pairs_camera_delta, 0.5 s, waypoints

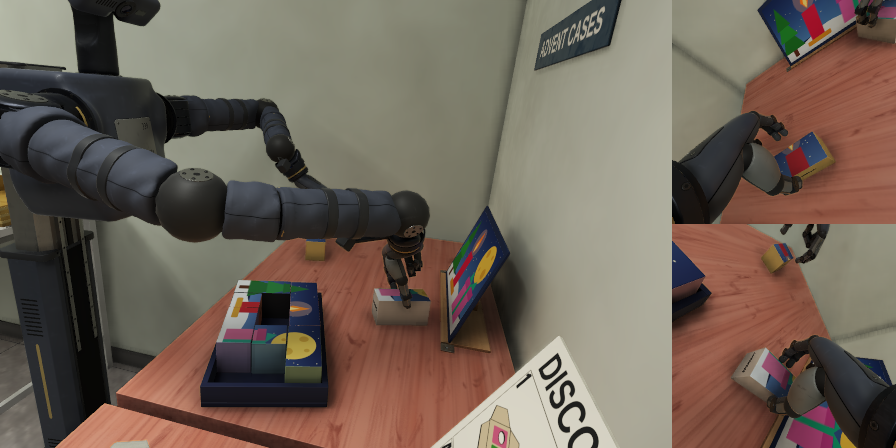R 130 134 787, 23 92 33, -9 -31 95, 54, tips 15 12 124, 24 81 126, 7 81 126, -10 40 66, -21 39 60. L -51 1 1079, -6 95 31, -100 -5 -5, 67, tips 15 -6 125, 23 -87 125, 6 -88 125, -10 -40 66, -21 -39 60. Base. Camera 418, 7 -95 -31

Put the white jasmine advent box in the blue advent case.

R: position x=-1 y=+3 z=+1 grip=-8 thumb thumb_x=+0 thumb_y=+3 thumb_z=+0 index index_x=+0 index_y=-8 index_z=+0 middle middle_x=+0 middle_y=-5 middle_z=+0 ring ring_x=+0 ring_y=+0 ring_z=+0 little little_x=+0 little_y=+0 little_z=+0 | L: position x=+0 y=+0 z=+0 thumb thumb_x=+0 thumb_y=+0 thumb_z=+0 index index_x=+0 index_y=+1 index_z=+0 middle middle_x=+0 middle_y=+1 middle_z=+0 little little_x=+1 little_y=+0 little_z=-1 | base forward=+0 left=+0 turn_left=+0.0
